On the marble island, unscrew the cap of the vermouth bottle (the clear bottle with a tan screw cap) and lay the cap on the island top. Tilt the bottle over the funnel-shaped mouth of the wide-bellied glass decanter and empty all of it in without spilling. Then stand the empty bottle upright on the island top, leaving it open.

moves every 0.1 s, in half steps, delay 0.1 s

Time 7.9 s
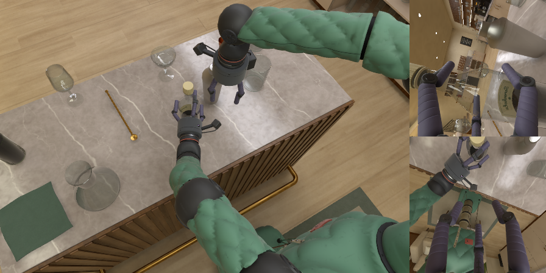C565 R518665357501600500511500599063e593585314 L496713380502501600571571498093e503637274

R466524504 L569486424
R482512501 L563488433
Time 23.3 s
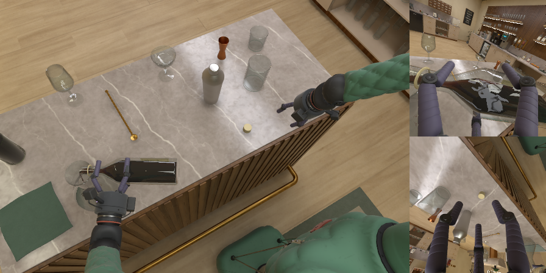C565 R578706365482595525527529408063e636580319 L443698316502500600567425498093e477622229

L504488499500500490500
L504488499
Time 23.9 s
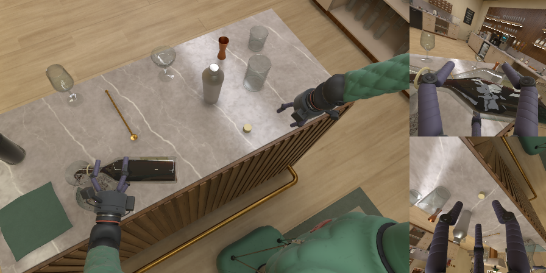C565 R578706365482595525527529408063e636580319 L442697317502500600563422499093e477621229

L502488500501500492500
L502490500501500492500
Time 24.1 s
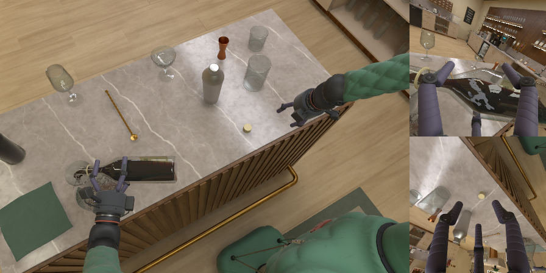C565 R578706365482595525527529408063e636580319 L442696316502500600561421499093e477620229

L502488500501500492500
L502488498501500492500
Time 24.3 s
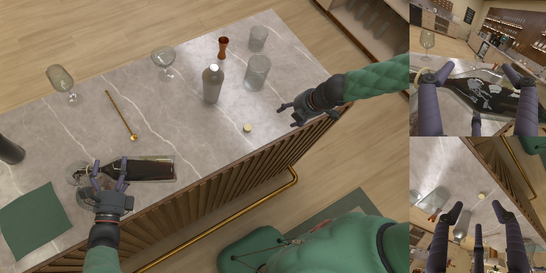C565 R578706365482595525527529408063e636580319 L442696317502500600560420499093e477620229

L502488498501500492500
hold
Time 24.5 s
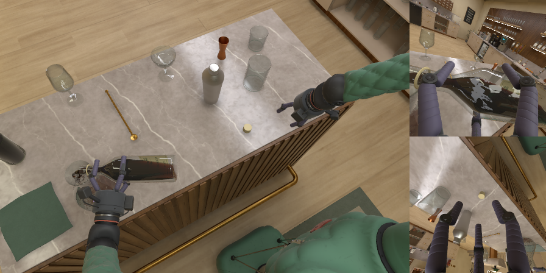C565 R578706365482595525527529408063e636580319 L442695317502500600558419499093e477620229

L502490500499500492500
L502490500499500492500
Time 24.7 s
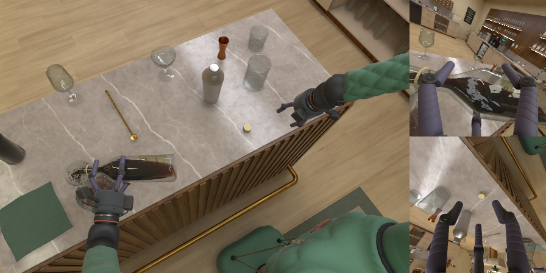C565 R578706365482595525527529408063e636580319 L442695316502500600557418499093e477620229

L502488500499500492500
L502488498501500492500
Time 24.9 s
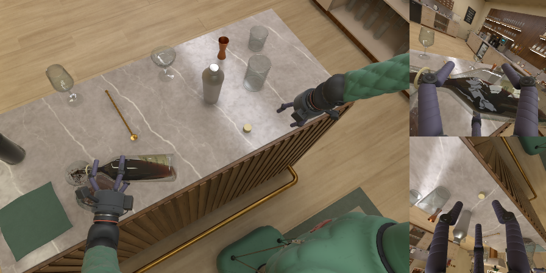C565 R578706365482595525527529408063e636580319 L442695317502500600555417499093e477619229

L500486498500500490500
L498486498500500488500
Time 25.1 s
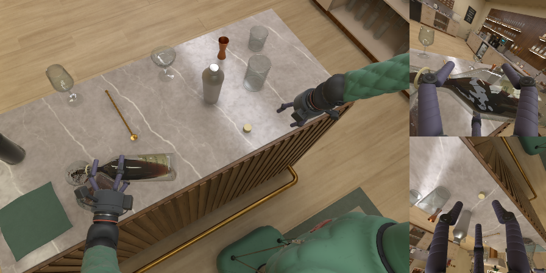C565 R578706365482595525527529408063e636580319 L442694317502500600554416499093e477619229

L498484498499500486500
L498484498499500486500
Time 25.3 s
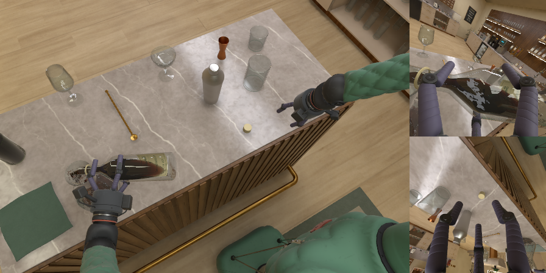C565 R578706365482595525527529408063e636580319 L441693316502500600551414499093e477618228

L498482498499500484500
L496482499501500482500
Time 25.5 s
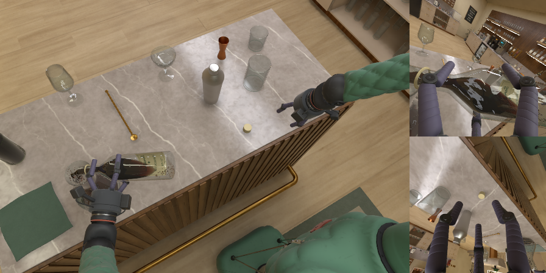C565 R578706365482595525527529408063e636580319 L440692316502500600548412499093e477618228

L494482499500500480500
L492480499500500478500
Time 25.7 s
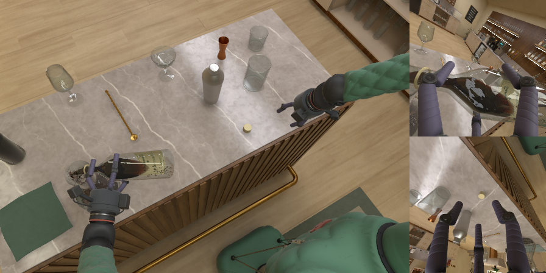C565 R578706365482595525527529408063e636580319 L440691316502500600543410499093e477617228

L488478500500500476500
L484476499499500472500
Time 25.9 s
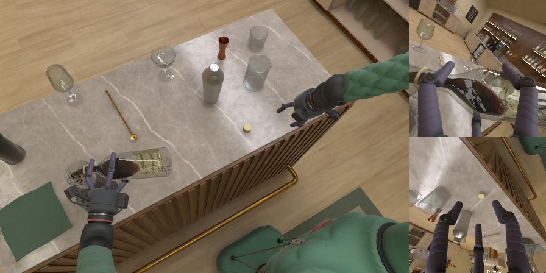C565 R578706365482595525527529408063e636580319 L439691316502500600538408499093e477617228

L480476500498500468500
L477476498500498467500
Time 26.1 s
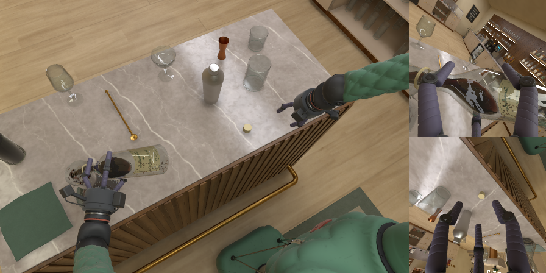C565 R578706365482595525527529408063e636580319 L437689317502500600531405499093e477616228

L475476498500498467500
L477480498500500467500
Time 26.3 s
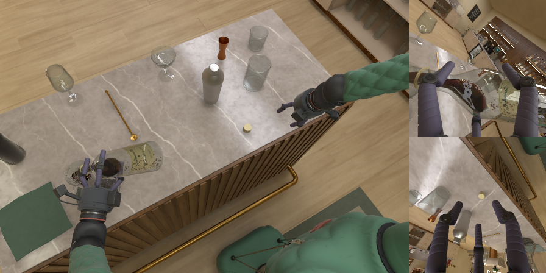C565 R578706365482595525527529408063e636580319 L434687317502500600519402500093e477616228

L476480500498500468500
L478482500498500470500
